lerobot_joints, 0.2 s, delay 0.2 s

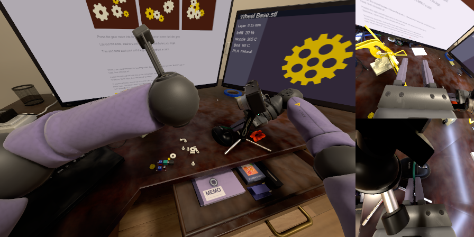R joints 81 57 -39 47 -69 102 70, 456 -316 44, 18 75 -63, 93 7 35, 3. L joints 109 5 -73 102 20 -95 -90, 489 -79 211, 97 -13 -22, -7 -96 27, 30. Torso joints 141. Head -15 34. Camera 183 -26 317, 80 -21 -57, -26 -97 0
{"right_j1.pos": 81.3, "right_j2.pos": 57.3, "right_j3.pos": -39.4, "right_j4.pos": 47.3, "right_j5.pos": -68.6, "right_j6.pos": 102.4, "right_j7.pos": 69.6, "right_grip.pos": 4, "left_j1.pos": 108.6, "left_j2.pos": 5.0, "left_j3.pos": -72.6, "left_j4.pos": 102.0, "left_j5.pos": 19.8, "left_j6.pos": -94.7, "left_j7.pos": -89.7, "left_grip.pos": 44, "t1.pos": 140.9, "pan.pos": -15.0, "tilt.pos": 34.1}

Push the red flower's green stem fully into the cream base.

{"right_j1.pos": 86.2, "right_j2.pos": 54.2, "right_j3.pos": -41.1, "right_j4.pos": 39.8, "right_j5.pos": -71.9, "right_j6.pos": 104.7, "right_j7.pos": 65.4, "right_grip.pos": 0, "left_j1.pos": 108.6, "left_j2.pos": 5.0, "left_j3.pos": -72.6, "left_j4.pos": 102.0, "left_j5.pos": 19.8, "left_j6.pos": -94.6, "left_j7.pos": -89.7, "left_grip.pos": 44, "t1.pos": 140.9, "pan.pos": -15.0, "tilt.pos": 34.1}
